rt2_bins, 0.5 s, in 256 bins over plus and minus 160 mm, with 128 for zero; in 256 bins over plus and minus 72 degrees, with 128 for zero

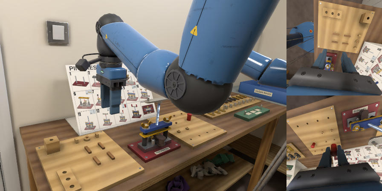R 478 -150 990, 27 -1 -96, 5 100 0, 22. L 480 187 995, -1 -1 -100, 100 -3 -1, 47. Base. Camera 1 450 1204, 74 -60 -30, -61 -79 7

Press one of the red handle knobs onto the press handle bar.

0 122 216 176 128 128 128 255 130 147 121 128 128 128 127 128 128 128
